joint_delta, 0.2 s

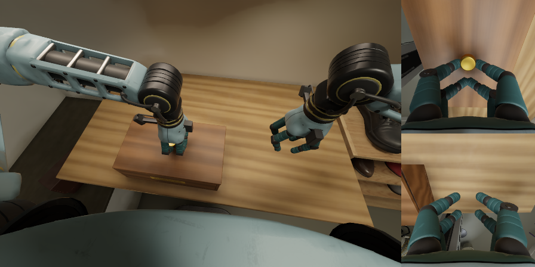R joints 85 69 -76 139 -84 97 -16, 328 -209 975, 0 0 -100, -7 -100 0, 26, tips 19 -21 131, 19 21 131, -19 21 131, -19 -21 131. L joints 107 39 -106 133 -85 77 87, 322 89 933, 2 0 -100, 100 -7 2, 20, tips 18 18 130, 19 -18 130, -19 -6 126, -19 4 126. Torso joints 670. Base. Camera 120 5 1353, 50 4 -87, 8 -100 0

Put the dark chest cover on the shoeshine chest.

R500500500500500500500499t500501500i500500500m500500500r500500500 L493496501479520505479485t500475488i499541472m500525483r500476483 B500500500
